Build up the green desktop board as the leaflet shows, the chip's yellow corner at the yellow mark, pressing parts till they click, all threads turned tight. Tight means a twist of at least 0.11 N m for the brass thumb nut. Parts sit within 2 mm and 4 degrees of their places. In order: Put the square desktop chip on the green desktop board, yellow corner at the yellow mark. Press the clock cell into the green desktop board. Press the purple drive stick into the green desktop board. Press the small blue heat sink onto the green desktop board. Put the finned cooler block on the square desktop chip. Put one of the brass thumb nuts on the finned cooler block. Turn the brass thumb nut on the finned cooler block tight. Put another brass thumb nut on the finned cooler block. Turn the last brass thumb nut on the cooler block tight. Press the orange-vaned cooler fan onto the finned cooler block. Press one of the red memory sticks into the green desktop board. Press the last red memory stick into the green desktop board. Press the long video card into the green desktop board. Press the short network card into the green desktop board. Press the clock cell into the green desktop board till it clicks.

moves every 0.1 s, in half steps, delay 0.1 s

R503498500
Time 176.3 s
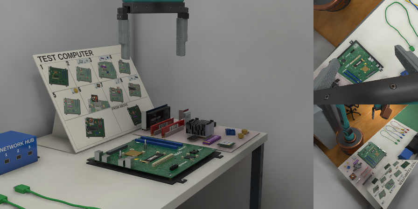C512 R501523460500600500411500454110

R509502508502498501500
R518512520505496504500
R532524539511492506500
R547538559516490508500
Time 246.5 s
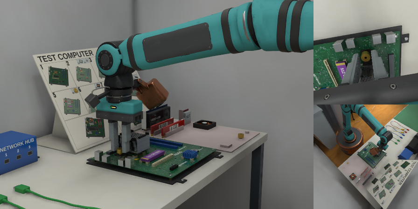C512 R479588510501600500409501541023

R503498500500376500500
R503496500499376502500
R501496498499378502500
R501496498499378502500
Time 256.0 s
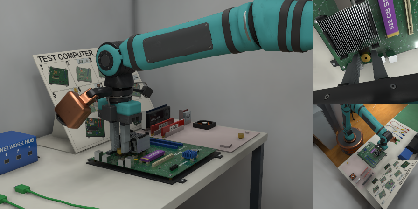C512 R479588510500600501582500442023

R501496498498378499500
R501496498498384499500
R501496498500420500500
R503498500500460500500
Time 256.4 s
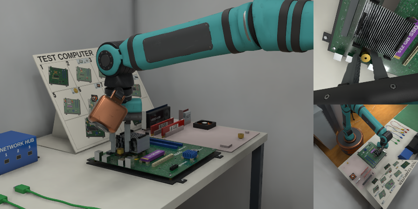C512 R479588510500600500599500516023

hold
hold
hold
R503496500500502500477
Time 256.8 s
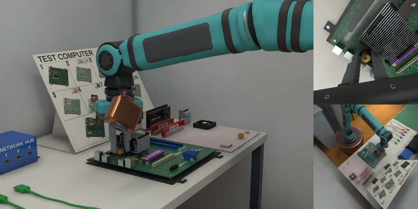C512 R479588510500600500594500533023

hold
hold
hold
R504496498500506500500
R504496498500544500500
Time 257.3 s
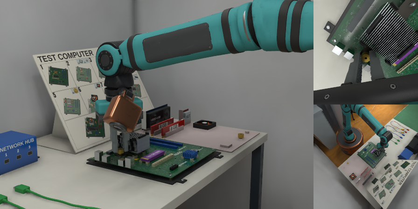C512 R479588510500600500595500532016

R504496498500586500500
R504496498500614500500
R503496500500622500500
R503496500500624500500
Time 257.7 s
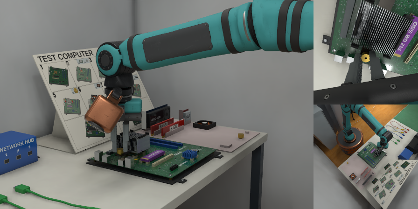C512 R479588510500600500600500490016

R503496500500626500500
R503496500502624501500
R501496498502624501500
R501496498502624501500
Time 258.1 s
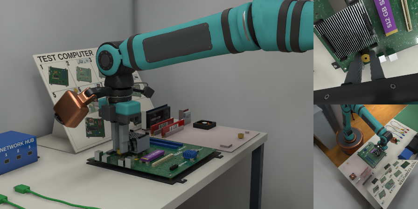C512 R479588510500600499563499423016

R501496498502624501500
R502496501502624501500
R502496501502624501500
R502496501501624498500
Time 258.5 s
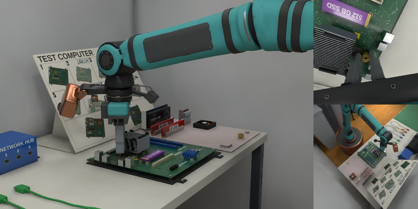C512 R479588510500600499490499400016

R502496501501624498500
R502496501501624498500
R502496501503624500500
R502496501503624500500
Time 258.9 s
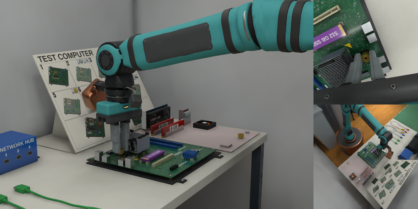C512 R479588510500600499423499437016

R502496501503624500500
R502496501501624498500
R503496503501624498500
R503496503501624498500
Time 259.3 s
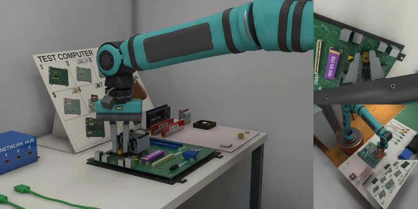C512 R479588509499600499400500510016

R503496503501624498500
R504496501501624498500
R504496501501624498500
R504496501500624500500
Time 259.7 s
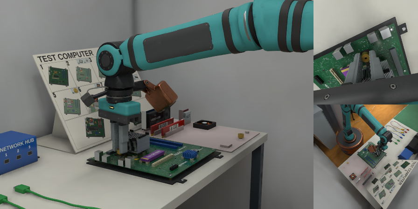C512 R479588510499600500437500577016

R504496501498624499500
R504496501498624499500
R504496501498616499500
R504496501500580500500
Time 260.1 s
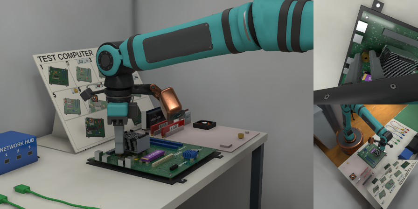C512 R479588510500600500510500599016

R504496501500538500500
R504496501500510500500
hold
hold
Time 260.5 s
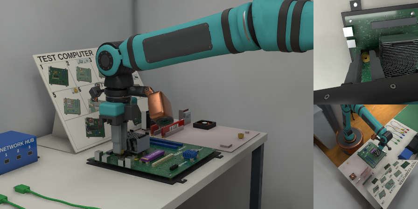C512 R479588510500600500544500590016

R504496501500500500510
R504496501500498500507
R504496498
hold
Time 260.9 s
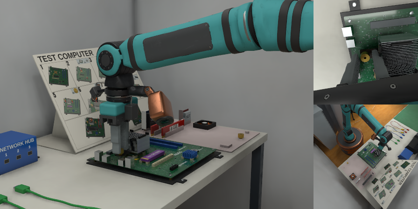C512 R479588510500600500545500590023

R501496498500492500500
R503496500500456500500
R503498500500416500500
R503498500500386500500
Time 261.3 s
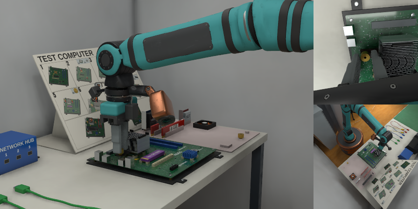C512 R479588510500600500537500593023

R501498498500378500500
R501496498500376500500
R501496498502376501500
R503496500502376501500
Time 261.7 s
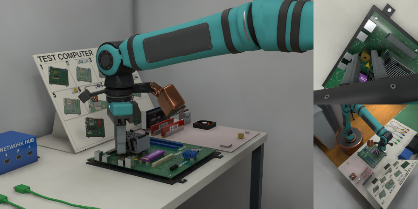C512 R479588510500600499465501594023

R503498500502376501500
R503498500500376500500
R503498500500376500500
R503496497502376501500
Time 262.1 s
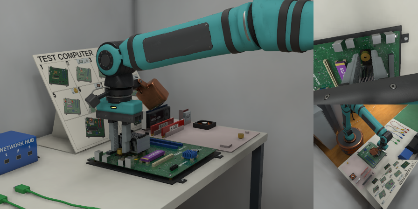C512 R479588510500600500409500541023

R503496497502376501500
R504496498502376501500
R503498500499376502500
R503498500499376502500
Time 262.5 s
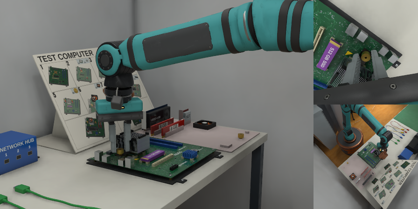C512 R479588510500600500407501464023

R503496500499376502500
R503496500500376500500
R503496500500376500500
R501498498499376502500
